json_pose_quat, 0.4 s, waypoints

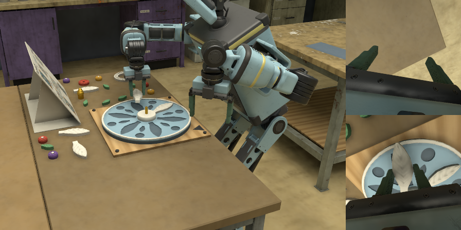R 467 -87 89, 0 0 -100, -99 14 0, 44. L 422 496 243, 0 0 -100, -69 72 0, 110. Base. Camera 1000 1500 835, -36 -81 -46, -92 40 1
{"right": {"position": [0.467, -0.087, 0.089], "rotation": [0.001, 0.656, -0.755, 0.001], "gripper": 0.044}, "left": {"position": [0.422, 0.496, 0.243], "rotation": [0.000, -0.373, 0.928, 0.002], "gripper": 0.110}, "base": [0.000, 0.000, 0.000]}

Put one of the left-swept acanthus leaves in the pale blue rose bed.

{"right": {"position": [0.476, -0.062, 0.077], "rotation": [0.003, 0.775, -0.632, 0.001], "gripper": 0.039}}
